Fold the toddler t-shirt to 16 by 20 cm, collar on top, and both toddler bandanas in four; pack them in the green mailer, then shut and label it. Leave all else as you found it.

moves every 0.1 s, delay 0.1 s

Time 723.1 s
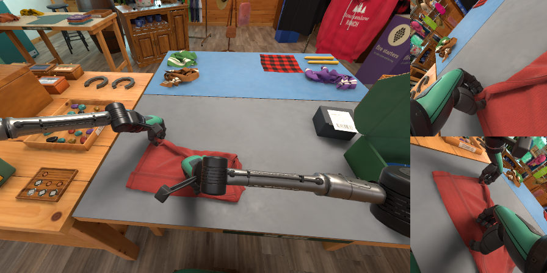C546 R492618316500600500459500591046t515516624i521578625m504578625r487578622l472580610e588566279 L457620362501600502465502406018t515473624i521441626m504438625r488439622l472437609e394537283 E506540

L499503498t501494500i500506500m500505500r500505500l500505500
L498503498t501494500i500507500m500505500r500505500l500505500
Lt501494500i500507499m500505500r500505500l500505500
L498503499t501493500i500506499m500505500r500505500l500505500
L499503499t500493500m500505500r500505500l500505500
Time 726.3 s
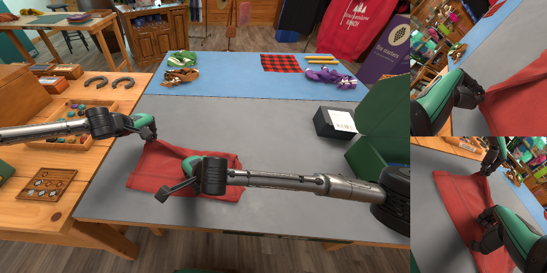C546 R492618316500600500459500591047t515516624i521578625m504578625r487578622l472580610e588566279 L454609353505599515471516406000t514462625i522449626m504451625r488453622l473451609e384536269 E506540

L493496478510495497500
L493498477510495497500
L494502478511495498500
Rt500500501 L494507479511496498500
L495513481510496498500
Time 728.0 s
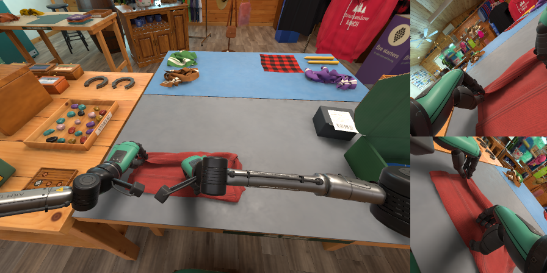C546 R492619316500600500459500591046t515516624i521578625m504578625r487578622l472580610e588566279 L449615337508589546485546413000t514461624i521446626m504446625r487446623l471444610e379540255 E506540

L500499499499500500500t501521501i499479500m500479501r500482500l501480499
L500498499498500501500i499486498m500486500r501492498
L500498498t500506500m500493500r501496498l501495499
R500498500 L500497498498500500500t500501500i500499500
R501491500t500500501 L500494498497502500500r500497500
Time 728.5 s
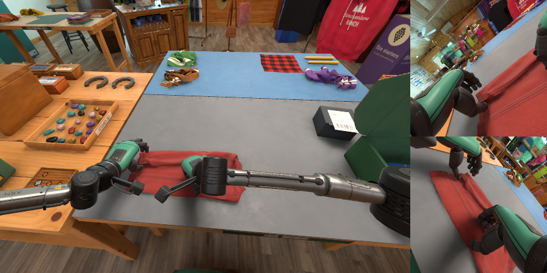C546 R492618316500600500459500591047t515516624i521578625m504578625r487578622l472580610e588566279 L449614336508590543485543411041t515481625i521425626m504426625r488426622l472423609e378540255 E506540

R502482500 L500489498495505501500
R505474500t500501500 L500483497494506502500
R507470499e507485505 L500479496494506502500i500500499
R509472500500498500500 L501478496494507502500
R511477501500496500500 L501480496494509502500
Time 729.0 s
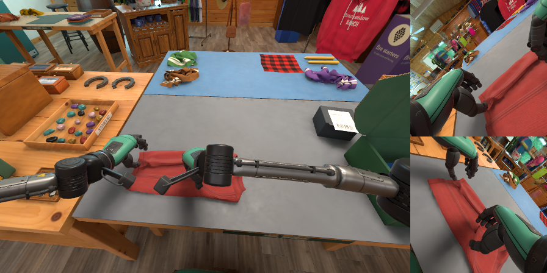C546 R495606316500600500458500591046t515517624i521578625m504578625r487578622l472580610e591561280 L449607334509594534475535410040t515481625i521426625m504426625r488425622l472423609e376535249 E506540

R515480503500495500500 L502482496494511503500
R519480504500495500500 L503483496494512504500
R524481506499495499500 L504483496493513504500
R527482508499494500500 L504483496493514504500
R531483510500494500500 L505484495493514504500
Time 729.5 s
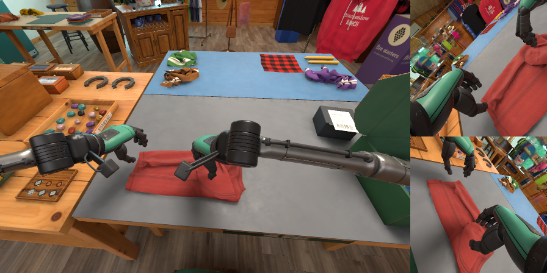C546 R507596319500600500449500586046t515517624i521578625m504578625r487578622l472580610e601555277 L451597332508598520453522415040t515481625i521426625m504426625r488425622l472423609e376532245 E506540

R535484510500495500500 L507484495493514504500
R539484512500495500500 L508484494493513504500
R542486513500495500500 L508485494493513504500
R545488515500495500500e527482474 L509486494494513505500
R548489516500495500500 L510486495494514505500
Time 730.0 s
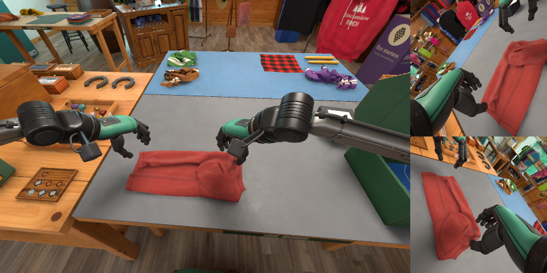C546 R525589325500600500442500581046t515517624i521578625m504578625r487578622l472580610e615547266 L454590329505600509435510425040t515481625i521426625m504426625r488425622l472423609e376532248 E506540

R552490517500495500500 L510485494493514504500
R550492516499495500500 L510486494493513504500
R534495511 L506491496496508502500
R514498505500498500500 L503497498498503501500
hold
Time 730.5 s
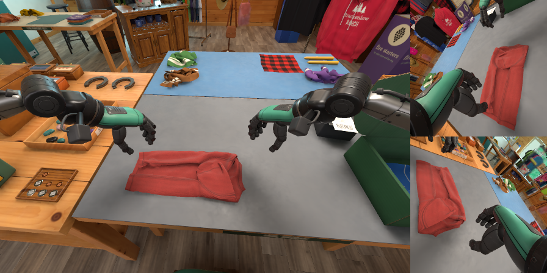C546 R544586331499600500436499577046t515517624i521578625m504578625r487578622l472580610e622542256 L458585326500600500423500437040t515481625i521426625m504426625r488425622l472423609e377532254 E506540

L499500500
hold
hold
R493501496500504500500t500503500i500497500m500497500r500497500l500499500 L507501501500504500500t500496500i500502500m500503500r500503500l500504500
R485503493500507500500t500505500i500495500m500495500r500495500l500494500 L513502501500508500500t500491500i500507500m500508500r500509500l500509500
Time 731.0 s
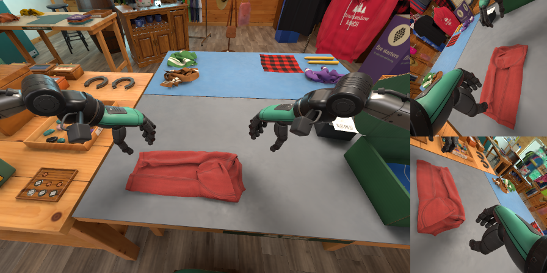C546 R542586330499600500439500579043t515518624i521576625m504576625r487576622l472579610e622543256 L459586327500600500421500439037t515479625i521427625m504427625r488427622l472425609e378532255 E506540

R479505491500510500500i500495500m500495500r500494500l500492500 L519504501500511500500t500488500i500511500m500512500r500512500l500512500e506499519
R477506490499511501500t500504500i500495500m500495500r500495500l500497500 L521505502500513500500t500495500i500510500m500505500r500505500l500505500
R475508488499513501500t499500500i500499500m500499500l500497500 L523508503501515500500t500495500i500504500m500505500r500505500l501505500
R474511487499514501500t500506499i500497499m500498499 L524512502500517500500t500499499i500499500m500501500
R473514487500515501500t500501500i500498500m500498500l500499499e486511517 L524516502500518500500t500491497i500502499m500504499l500502500
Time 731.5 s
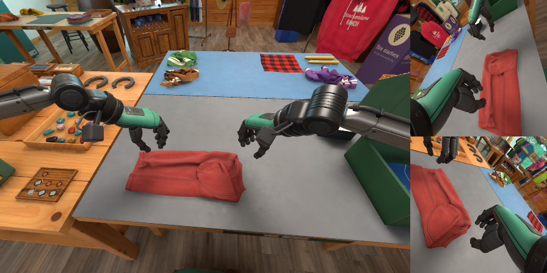C546 R530591324498600499457500590032t515524624i521570625m504571625r487570622l472572610e618547262 L470590327500600500408500461018t515469624i521436625m504437625r488438622l473436609e382532266 E506540

R474516487500516501500t501505499i500497500m500498500l500499500 L523518502500519499500t500498499i500501500m500501500
R475518487500516501500t501512497i500493499m500496499 L522521501500519499500t500492498i500504499m500502499
R477520488499517502500t500503500i500499500m500499500 L521523501500520500500t501488496i500507498m500503498
R479521489499517502500t499496501i500502500m500501500 L519525501500520500500t502484494i500508497m500504498
R482522489499516501500i500504501 L517526500500519500500t499507502i500498501m500499501
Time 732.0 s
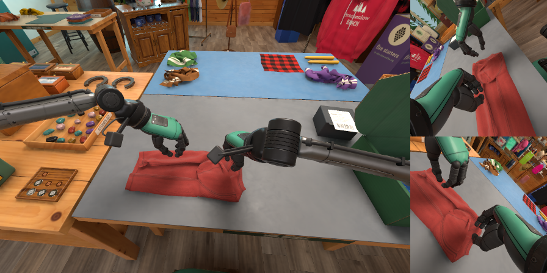C546 R518600318495600499485500599027t515527624i521568625m504569625r487570622l472571610e608555270 L481601328500600500400500494000t516454619i521443623m504441623r488438622l472436609e391537278 E506540

R484523490500511500500 L514526500501516499500t499508503
R486524490500505500500 L512526499501513500500t499509503
R489525492 L509527499500507500500t500506502e512509510
R491525493 L508528499500503500500
R494522495 L506526499
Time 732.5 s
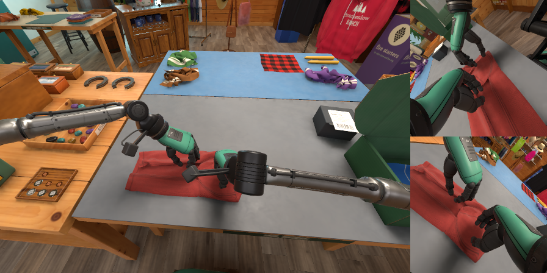C546 R512613315495600499492500600030t515524624i521569626m504570625r487570622l472571610e601563272 L486615328500600500401500510013t515467624i521439625m504439625r488438622l472436609e398543285 E506540

R495519495 L504523499
R497511497e498503500 L502513500
R499504499e499499501
hold
Li500499501
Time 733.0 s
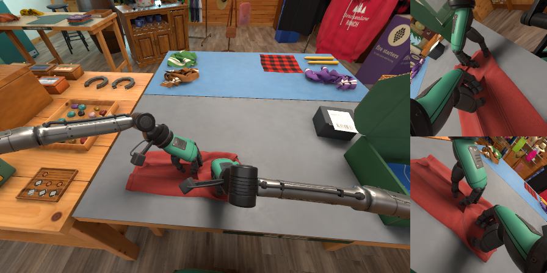C546 R511617314495600499492500600030t515524624i521569626m504570625r487570622l472571610e600565271 L487620328500600500400500510014t515468624i521439625m504439625r488438622l472436609e399546286 E506540

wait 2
R500500503
R501500507
R501500509 Lm500500501
R501499509
R501499509
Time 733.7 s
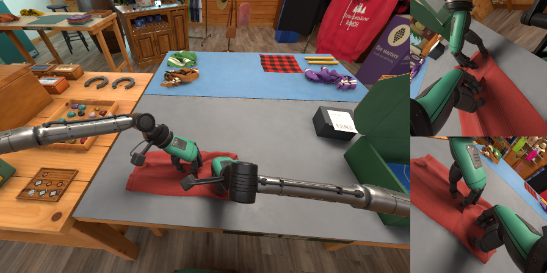C546 R512617316495600499492500600030t515524624i521569626m504570625r487570622l472571610e600565272 L487620328500600500400500510014t515468624i521439625m504439625r488438622l472436609e399546286 E506540

R501500509
R500500509 Lm500499500
R501500509 Lt499500500i501498500
hold
hold
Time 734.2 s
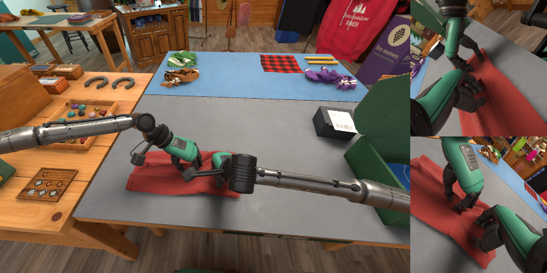C546 R512617321495600499492500600030t515524624i521569626m504570625r487570622l472571610e599565272 L487620328500600500400500510014t515468624i521439625m504439625r488438622l472436609e399546286 E506540

Li500498501m500499501
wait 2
R500492501t500497500i500503500m500503500r500503500l500503500 L500497500t500506501i500491501m500492501r500494500l500494500
R500483501500499499500 L499493499t500513500i500484500m500485500r500490500l500489500
R500477501 L499488499i499484499m500484499r500490500
R500476501500498499500e502488507 L498486499t501506499i500495499m500494499
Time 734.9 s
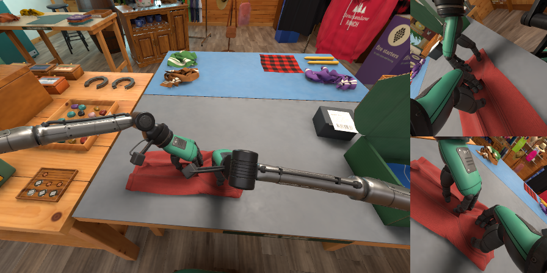C546 R512613321495600499491500600035t514522624i521572626m504572625r487573622l472574610e600563273 L487618328500600500400500510033t514476625i521427626m504428626r488431622l472428609e399545285 E506540

R499479501500495499500 L497485499i500502500m500501500
R499483503501492498500 L496485499t500499500i500504500m500504500
R497486506501489498500 L496486499i500503500
R495488510501487498500 L495488498
R492488514501485499500 L493490498
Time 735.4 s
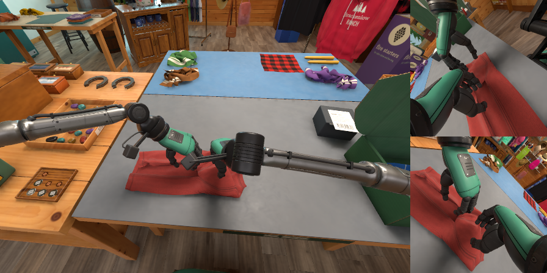C546 R511603323498600500476499597036t514522624i521572626m504572625r487573622l472574610e600557276 L485610327500600500400500510036t515479624i521428625m504427625r487427622l472425609e396542284 E506540

R489489517501484498500 L491491498
R486489521501483498500 L488492497500500499500
R484490522501482498500 L485493496e490493490
R481492523502482499500 L482493494
R479493523502482498500 L481493493499500499500
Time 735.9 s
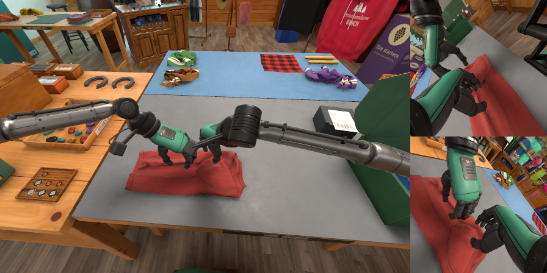C546 R505598332502600501451500587036t514522624i521572626m504572625r487573622l472574610e596553281 L480607326501600500400501510036t515479624i521428625m504427625r487427622l472425609e391540279 E506540

R477494521502482498500e480490515 L478493493
R476495518502482498500 L477494493
R475497512501482499500 L476495493
R474499508501483499500 L476496493500500499500
R473500505501485499500 L476497493
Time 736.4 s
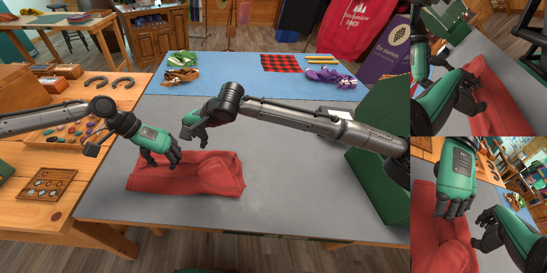C546 R492596342504600504425500566036t514522624i521572626m504572625r487573622l472574610e585549288 L467604322503600500400503510036t515479624i521428625m504427625r487427622l472425609e385538270 E506540

R471502503502486499500 L477497493
R470505502501487499500 L478498493
R468507502501488500500 L480499494
R467509501501489500500 L482501494
R466510501501489500500 L483502495
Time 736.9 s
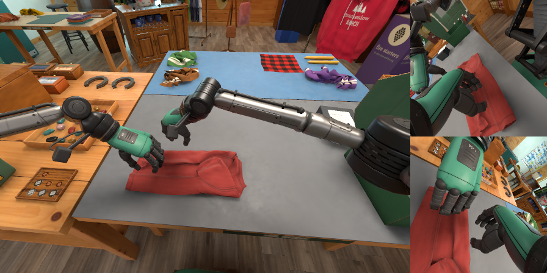C546 R478598343505600507413501549036t514522624i521572626m504572625r487573622l472574610e571551292 L457603319503600500401503510036t515479624i521428625m504427625r487427622l472425609e380536261 E506540

R466511501501489500500e467501504 L485505495
R466511501501490500500 L486507496
R467511500501491500500 L487508496
R468512499501491499500 L487509496
R470512499501491500500 L489509496
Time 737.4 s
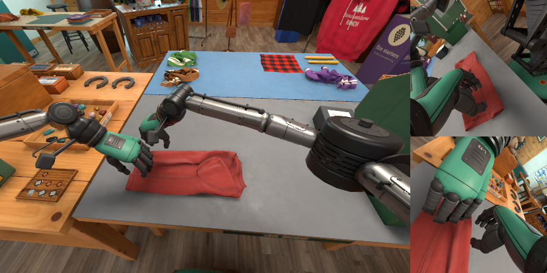C546 R459605344504600508405502531036t514522624i521572626m504572625r487573622l472574610e553552292 L449606316503600500401503510036t515479624i521428625m504427625r487427622l472425609e379536256 E506540

R472511499501492500500 L490509496
R476510500501494500500 L491508497500500499500
R479508499501495500500 L493507498
R488505499 L496504499
hold
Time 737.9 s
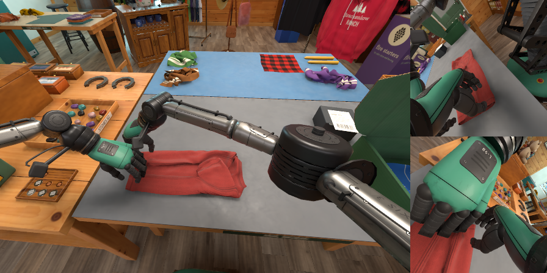C546 R448610343504599510402502521036t514522624i521572626m504572625r487573622l472574610e540553290 L446610315504600500401504510036t515479624i521428625m504427625r487427622l472425609e378536254 E506540

R500500500500500500500
L500499500
hold
hold
hold
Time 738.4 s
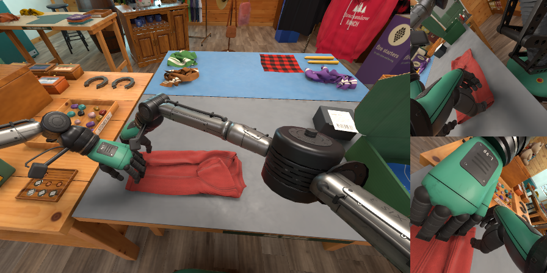C546 R448610343504599510402502520036t514522624i521572626m504572625r487573622l472574610e539553290 L445610315504600500401504510036t515479624i521428625m504427625r487427622l472425609e378536254 E506540

R500503500 L500504500
R500507500499499501500 L500508499
R499511500498499501500 L499512499
R498513499498499501500 L498513500
R498513499498499501500 L498515500
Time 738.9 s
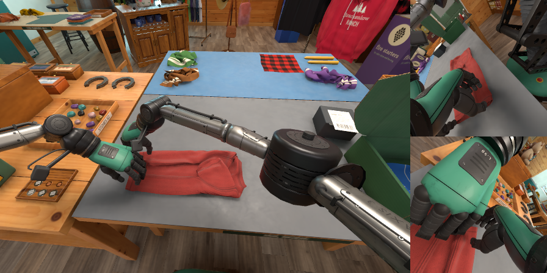C546 R447614343503600508402501519036t514522624i521572626m504572625r487573622l472574610e537555288 L445614315504600500401504510036t515479624i521428625m504427625r487427622l472425609e378536255 E506540

R498513499 L498515499
R498512499498500501500 L499513499
R499509500499500501500 L499510500
R500505500499500501500 L499505500
Rt501500500
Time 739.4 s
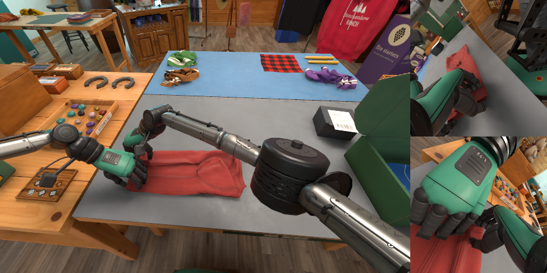C546 R447619343501600505402500519036t514521624i521572626m504572625r487573622l472574610e534557287 L444620315504600500401504510036t515479624i521428625m504428625r487427622l472425609e379538257 E506540

hold
Lm500500501
hold
Rt501504501i500494500m500496501r500494500l500496500 L500503500t500496500i500504500m500504500r500506500l500506500
R501502500e503497502 Lm500505500
Rt501505500i500494500m500495500r500494500l500496500e504496503 L501503500t500495500i500504500r500506500l500506500
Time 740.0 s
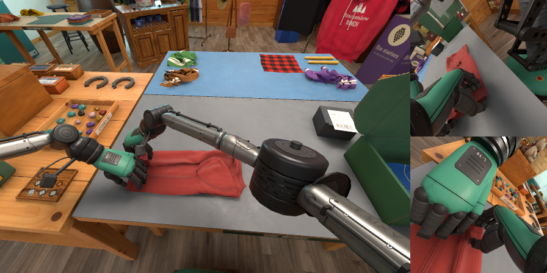C546 R447619343501600505402500519030t514523625i521567626m504569626r487568622l472571610e534557287 L444620315504600500401504510030t515476624i521431625m504431625r487432622l472430609e379538257 E506540

R502502500t501507500i500494500m500494500r500494500l500495500 L501503500t500496500i500504500m500504500r500506500l500505500
R502503500i500494500m500494500r500494500l500494500 L501503500t500496500i500504500m500504500r500506500l500505500
Rt501506500i500494500m500494500r500494500l500494499 Lt500495500i500504500m500504501r500506500l501505500
R502503500t501507500i500494500m500494500r500494500l500494499 L501503500t500495500i500504500m500504501r500506500l501505500
R502503500t501507499i500494499m500494499r500494500l500494500 Lt500495500i500504500m500504500r500506500l500505500
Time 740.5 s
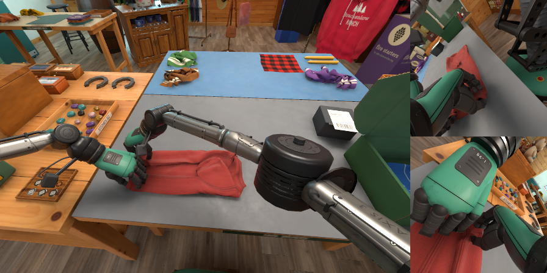C546 R448618343501600505402500519016t514529625i521559626m504560626r487559622l472562609e536556288 L445619315504600500401504510019t515470624i521436625m504436625r487441622l473438609e379538257 E506540

R502503500t501508499i500493499m500494499r500494500 L500503500t500495500i500504500m500505500r500506500l500505500
Rt501508499i500494499m500494499r500494499l501495500 L500503500t500495500i500504500m500505500r500506500l500505500
R502503500i500495500m500495500r500494499l501494500 L500503500t500495500i500505500r500506499l500505500
Rt501504500i500495500m500495500r500494500l500494500 L500503500t500495500i500505500m500504500r500506499l500505500
R502503500t501501500i500495500m500495500r500495500l500495500 L500503500t500494500i500505500m500504500r500505500l500505500
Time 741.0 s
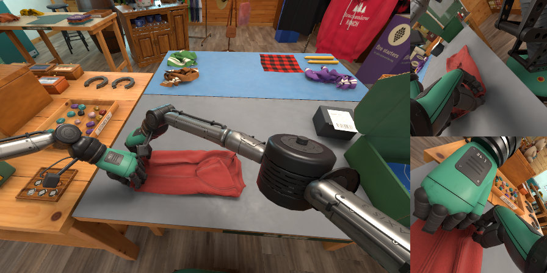C546 R448618343501600505402500519004t514534625i521553626m504554626r487551622l472554609e537556288 L446619315504600500401504510008t515464625i521441626m504441625r487450621l472445609e379538257 E506540

R502503500i500494499m500494500l500495500 L501503500t500494500i500505500m500504501l500505500
Rt501503499i499497499m500496499l500496500 Lt500493499i500506499m500505500l500504500
R502503500t501512497i499494498m501498498 Lt500491499i500506500m500505500
Rt502519494i498490496m501497497 Lt501495499i500507500m500501500
Rt503524492i498487495m501495497 Lt501491497i499504498m500502499r500499500
